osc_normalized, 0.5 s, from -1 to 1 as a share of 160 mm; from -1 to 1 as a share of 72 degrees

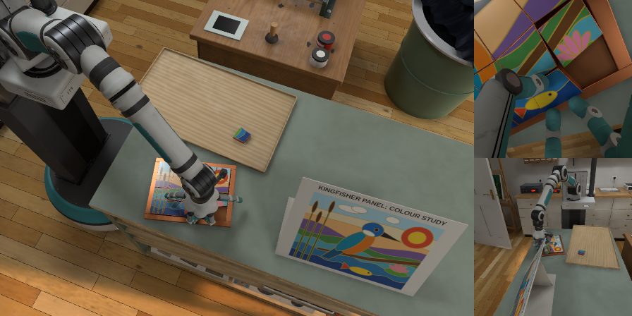R 671 -218 32, 0 0 -100, 30 -95 0, 34, tips 0 -21 148, 112 -36 129, 15 22 148, -15 21 148, -112 -36 129. Base. Camera 842 -515 1113, -11 42 -90, 94 34 4

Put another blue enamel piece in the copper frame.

[0.002, -0.017, -0.004, 0.000, 0.000, 0.000, 0.49, 0.000, -0.139, 0.037, 0.000, 0.000, 0.000, 0.031, 0.102, 0.029, -0.031, 0.094, 0.028, 0.000, 0.000, 0.000, 0.000, 0.000, 0.000]
